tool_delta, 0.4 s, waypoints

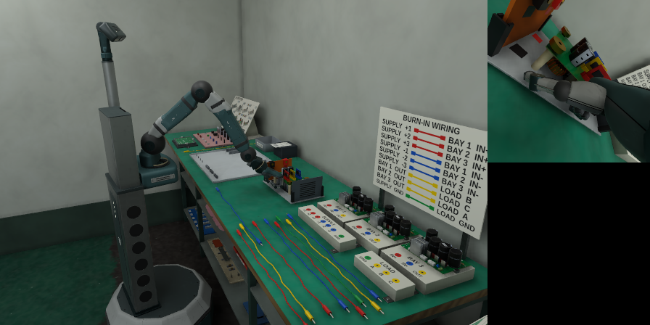R 139 720 1611, 11 98 -16, 99 -9 14, 0, tips 104 27 80, 21 31 69, 6 35 72. Base. Camera 1527, -1 33 94, 100 3 0

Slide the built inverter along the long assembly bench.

R498537504504496500500t499501500i500501503m499502508
